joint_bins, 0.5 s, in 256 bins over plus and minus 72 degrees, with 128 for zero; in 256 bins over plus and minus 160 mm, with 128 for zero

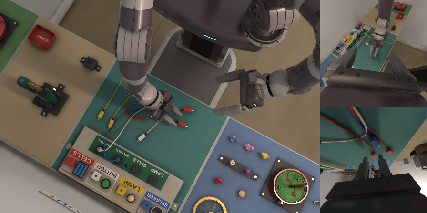R joints -23 60 40 80 -68 -40 0, 361 80 43, 0 64 -77, -100 0 0, 29. L joints 47 8 42 133 77 54 -18, 287 174 298, 43 -69 -58, -90 -39 -21, 94. Torso joints 825. Base. Camera 606 147 1385, -19 -10 -98, -48 87 1

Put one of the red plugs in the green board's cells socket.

127 130 127 126 129 128 129 78 128 128 128 128 128 128 128 255 128 128 128 128
